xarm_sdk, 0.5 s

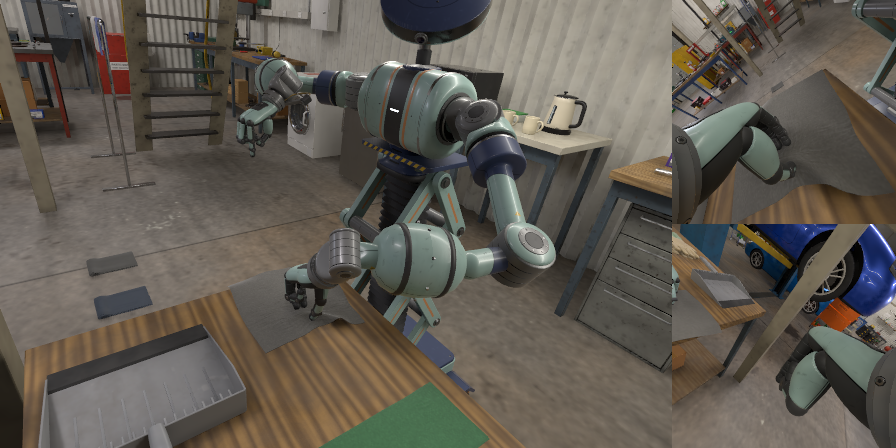R 449 -173 1056, 17 4 -99, 95 25 17, 0, tips 21 44 80, 18 48 125, 6 44 74, -10 40 66. L 520 253 865, 1 0 -100, -8 100 0, 26, tips 16 -28 123, 23 -68 125, 6 -71 124, -10 -41 60. Camera 849 758 1379, -53 -71 -46, -82 56 9
right.set_servo_cartesian([449.3, -173.2, 1056.3, 170.1, 0.0, 105.0])
right.set_gripper_position(0)
right.move_thumb(20.8, 44.0, 80.2)
right.move_index(17.5, 48.0, 124.6)
right.move_middle(6.1, 43.7, 74.3)
right.move_ring(-9.8, 40.0, 65.9)
left.set_servo_cartesian([520.4, 253.3, 865.0, -179.8, 0.5, -175.2])
left.set_gripper_position(234)
left.move_thumb(15.7, -28.3, 123.1)
left.move_index(23.0, -68.2, 124.6)
left.move_middle(6.3, -71.0, 123.9)
left.move_ring(-9.9, -40.6, 60.5)

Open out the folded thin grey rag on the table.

right.set_servo_cartesian([449.4, -173.2, 1056.2, 170.1, 0.0, 105.0])
right.move_thumb(21.3, 44.5, 79.8)
right.move_index(17.5, 47.8, 124.8)
right.move_middle(6.5, 43.8, 74.8)
right.move_ring(-9.8, 40.0, 65.8)
left.set_servo_cartesian([514.6, 237.8, 905.1, -179.9, 0.5, -175.2])
left.set_gripper_position(492)
left.move_thumb(14.7, -12.2, 124.1)
left.move_index(23.3, -81.7, 125.6)
left.move_middle(6.3, -82.7, 125.6)
left.move_ring(-9.9, -40.6, 66.1)
